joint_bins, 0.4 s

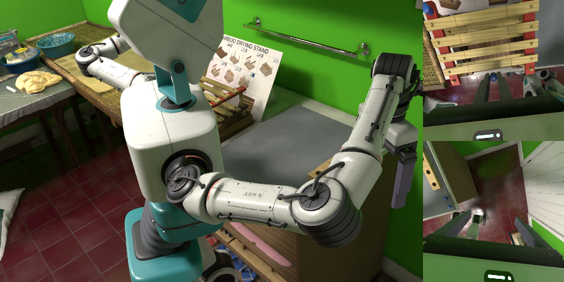R joints 121 54 -94 94 110 -109 43, 439 -301 319, 0 0 -100, 0 -100 0, 128. L joints 75 135 -64 119 108 -99 13, 137 553 223, 0 -1 -100, 43 -90 1, 21. Torso joints 326. Base. Camera 1 -882 923, 13 82 -56, 96 -24 -13

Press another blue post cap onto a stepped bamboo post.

128 128 128 128 128 128 128 255 132 131 111 70 111 125 66 0 128 128 128 128
